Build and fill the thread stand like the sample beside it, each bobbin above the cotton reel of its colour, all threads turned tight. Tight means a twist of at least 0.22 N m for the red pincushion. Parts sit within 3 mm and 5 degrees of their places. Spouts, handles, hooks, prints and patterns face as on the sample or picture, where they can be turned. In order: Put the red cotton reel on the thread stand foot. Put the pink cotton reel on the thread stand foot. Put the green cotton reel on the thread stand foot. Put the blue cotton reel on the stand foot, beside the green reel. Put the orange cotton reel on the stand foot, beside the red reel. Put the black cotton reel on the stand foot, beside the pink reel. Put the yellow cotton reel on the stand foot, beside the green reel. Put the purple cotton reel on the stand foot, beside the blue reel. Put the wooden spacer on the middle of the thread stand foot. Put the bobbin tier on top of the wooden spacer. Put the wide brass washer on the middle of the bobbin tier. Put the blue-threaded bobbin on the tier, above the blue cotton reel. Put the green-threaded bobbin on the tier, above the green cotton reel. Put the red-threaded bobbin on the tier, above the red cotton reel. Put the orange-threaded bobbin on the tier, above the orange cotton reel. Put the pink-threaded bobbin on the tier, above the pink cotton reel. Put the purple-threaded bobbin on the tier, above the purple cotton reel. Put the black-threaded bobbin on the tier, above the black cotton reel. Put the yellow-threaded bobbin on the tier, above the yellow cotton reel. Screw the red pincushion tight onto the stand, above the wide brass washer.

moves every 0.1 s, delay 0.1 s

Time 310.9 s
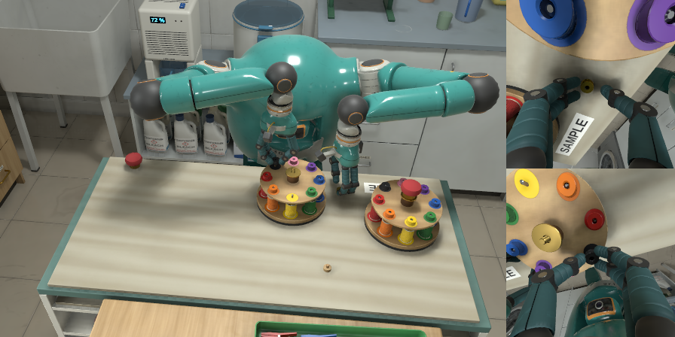C540 R519703497500600500406500534010t500485645i512513646m488512646e446656490 L563723493500600500469500595027t500522645i512478646m488478646e636658503

R500504500t500508497i500493497m500495498 L500503500t500496501i500504501m500508501
R500503500t500509497i500492497m500494498 L500502500t500496500i500504500m500509500
R500502500 L500502500t500495500i500505500m500504500
R500502500t500510496m500493498 Lt500495500i500505500m500504500
R500501500 Li500505500m500502500
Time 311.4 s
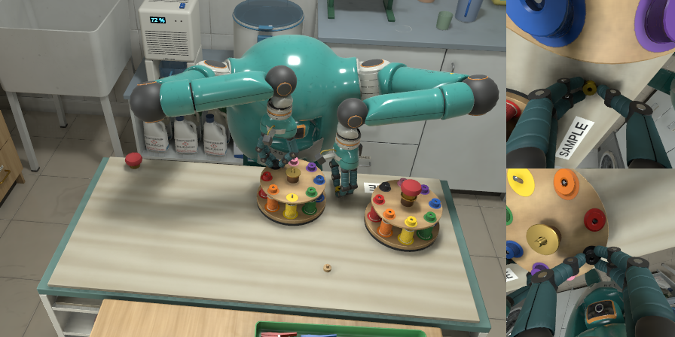C540 R519705497500600500406500534010t500486645i512513646m488513646e446657489 L563724493500600500469500595016t500517646i512483647m488486646e636658503

Lt500493497i500505498m500506498
Rt500508497m500494498 Lt500488494i500508496m500509496
Lt500489495i500507497m500507497
Lt500492497i500505498
Rt500506498i500496499m500495498 Lt500489496i500507497m500509497
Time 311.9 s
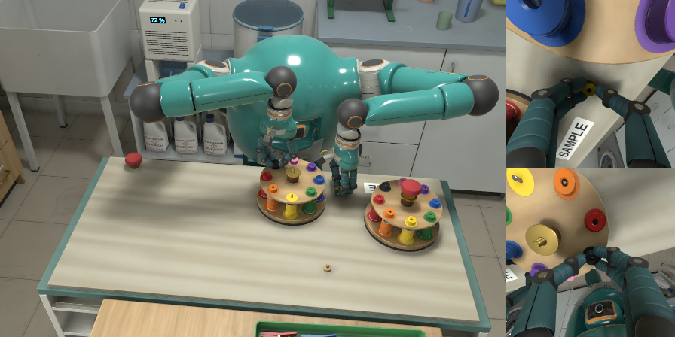C540 R519705497500600500406500534009t500486645i512512645m488513646e446657489 L563724493500600500469500595010t500514644i512486646m488488646e636658503

R500499500t500502499i500499499m500498499
Rt500499500i500501500m500501500
Rt500498500i500502500m500502500
Rt500497500i500503500m500503500 L500500500
R500499500t500496500i500504500m500504500 L500496500
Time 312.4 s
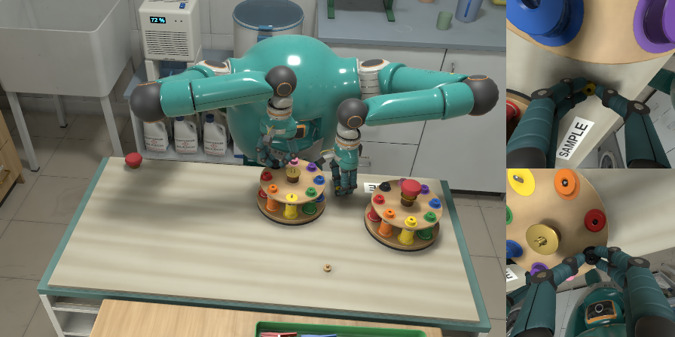C540 R519705497500600500406500534014t500483645i512514646m488515647e446657489 L563724493500600500469500595009t500514645i512487645m488488646e636658503

R500497500t500494500i500507501m500507500 L500491500t500491496i500506498
R500493500 L498484499m500508496e499489504
R500490500i500505501 L496477497
R497490501500499500500t500490500i500511500m500510500 L493469494m500508497
R492491502500497500500t500485500i500516500m500515500 L489465492
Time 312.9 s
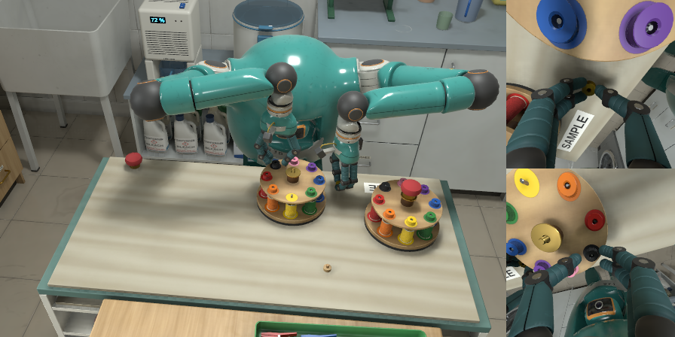C540 R519702497500600500406500534027t500477645i512521647m488522647e446655490 L562716492500600500469500595009t500514645i512486646m488488646e634653504

R482492503500494500500 L484465489t500490496i500507498m500509497
R471493506500490500500 L480469486
R460497508500486500500 L476475484e475488492
R453502510500484500500 L473482481e472490491
R450506510500483500500 L471490479e468495488
